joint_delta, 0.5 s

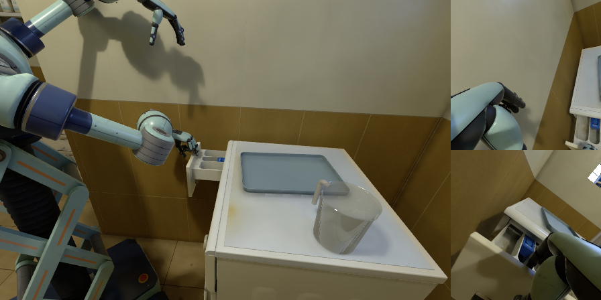R joints 56 15 -83 90 11 -111 112, 568 -97 828, 17 -18 -97, 67 -70 25, 23, tips 15 23 124, 14 80 126, 6 43 74, -10 40 66. L joints 124 11 -88 86 86 -91 75, 538 -44 1277, 0 0 -100, -100 0 0, 96, tips 15 12 123, 21 -106 124, 4 -106 125, -13 -107 122. Torso joints 426. Camera 141 -819 1312, 58 65 -49, 76 -65 3

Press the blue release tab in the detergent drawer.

R545535492492483517468491t500500500i501484498m500500501r501500500 L498498499497499501499500
